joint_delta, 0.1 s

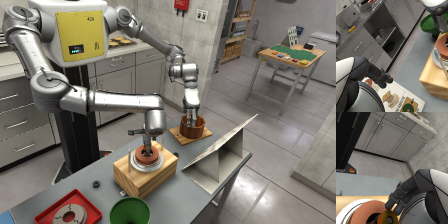R joints 69 25 -72 72 112 -78 -89, 601 -3 215, 1 1 -100, -78 63 0, 36, tips 14 25 134, 26 77 136, 7 77 135, -11 43 70. L joints 29 53 -38 116 49 -63 20, 618 238 264, 0 0 -100, -82 57 0, 104, tips 9 10 133, 26 -113 135, 7 -113 135, -11 -43 72. Torso joints 889. Base. Camera 1096 -488 865, -53 64 -56, 72 68 10

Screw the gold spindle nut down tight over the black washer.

R544403470372485326233501t500500500i500500500r500500501 L499501501501500500500500t500501500i500500500m500500500r500500500 B500500500
